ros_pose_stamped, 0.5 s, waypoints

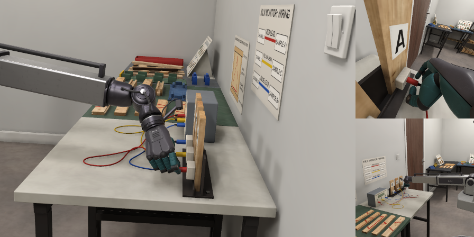R 957 -47 40, 46 9 -88, 20 -98 1, 6, tips 17 29 104, 18 67 105, 7 34 79, -8 30 72, -18 31 64. Base. Camera 1091 -991 467, -15 95 -28, 98 17 6
pose: {position: {x: 0.9574, y: -0.0468, z: 0.0405}, orientation: {x: -0.966, y: -0.097, z: -0.239, w: 0.020}}
gripper: {position: 0.0065}
thumb: {thumb_x: 0.0172, thumb_y: 0.0286, thumb_z: 0.1042}
index: {index_x: 0.0180, index_y: 0.0667, index_z: 0.1049}
middle: {middle_x: 0.0070, middle_y: 0.0335, middle_z: 0.0792}
ring: {ring_x: -0.0084, ring_y: 0.0297, ring_z: 0.0716}
little: {little_x: -0.0176, little_y: 0.0312, little_z: 0.0639}
base: {forward: 0.0000, left: 0.0000, turn_left: 0.000}

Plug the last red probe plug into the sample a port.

pose: {position: {x: 0.9400, y: -0.0495, z: 0.0648}, orientation: {x: -0.963, y: -0.096, z: -0.251, w: 0.023}}
gripper: {position: 0.0059}
thumb: {thumb_x: 0.0174, thumb_y: 0.0297, thumb_z: 0.1041}
index: {index_x: 0.0182, index_y: 0.0658, index_z: 0.1052}
middle: {middle_x: 0.0063, middle_y: 0.0360, middle_z: 0.0865}
ring: {ring_x: -0.0084, ring_y: 0.0314, ring_z: 0.0772}
little: {little_x: -0.0180, little_y: 0.0322, little_z: 0.0706}
